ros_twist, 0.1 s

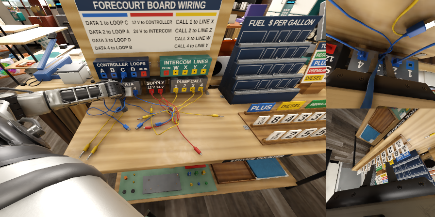R 444 -330 242, 64 0 -77, 0 100 0, 27. L 471 517 67, 61 45 -65, -60 80 0, 15. Base. Head 32 43. Camera 109 43 471, 62 38 -68, 52 -85 0

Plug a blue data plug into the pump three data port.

right_twist: {linear: {x: 0.000, y: 0.000, z: 0.000}, angular: {x: 0.00, y: 0.00, z: 0.00}}
right_gripper: {position: 0.027}
left_twist: {linear: {x: 0.031, y: 0.019, z: -0.001}, angular: {x: 0.03, y: -0.04, z: 0.01}}
left_gripper: {position: 0.000}
cmd_vel: {linear: {x: 0.000, y: 0.000}, angular: {z: 0.00}}
head: {pan: 0.00, tilt: 0.00}
